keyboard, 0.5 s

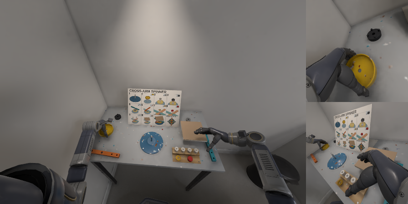R 290 568 311, -78 59 -22, -27 0 96, 96, tips 15 -12 123, 21 106 124, 4 106 125, -13 107 122, -28 104 102. L -372 692 470, 9 99 5, 43 0 -90, 96, tips 15 16 121, 21 -110 122, 4 -110 123, -13 -110 120, -28 -107 101. Base. Camera 709, 0 65 76, 100 0 0

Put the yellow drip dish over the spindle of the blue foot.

L> f1 x4 thumb 0 -9 3 index 0 4 2 middle 0 3 1 ring 0 5 1 little 0 2 2
